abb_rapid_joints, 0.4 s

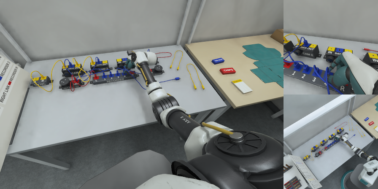R joints 43 13 63 34 -60 20, 690 -257 834, 16 58 -80, 96 -29 -2, 4, tips 15 33 125, 16 58 126, 7 45 62, -10 43 56, -22 42 51. Torso joints 311. Base. Head -29 50. Camera 88 -40 1403, 52 -31 -80, -48 -88 3
MoveAbsJ [43.2,12.7,62.9,34.2,-59.8,20.1], vmax, fine, tool0;
g_MoveTo 3.6;
Set_thumb [15.2,32.9,124.6];
Set_index [16.2,58.0,126.1];
Set_middle [6.6,45.0,62.4];
Set_ring [-9.9,43.3,56.0];
Set_little [-22.0,41.7,50.6];
Set_torso [311.2];
Set_base [0.0,0.0,0.0];
Set_head [-28.6,49.7];

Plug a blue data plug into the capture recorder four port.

MoveAbsJ [43.0,12.5,61.4,34.4,-58.6,19.2], vmax, fine, tool0;
g_MoveTo 0.0;
Set_thumb [18.9,63.9,111.3];
Set_index [21.7,27.4,110.6];
Set_ring [-10.0,42.9,56.4];
Set_little [-21.4,41.7,51.0];
Set_base [0.1,-0.1,0.0];
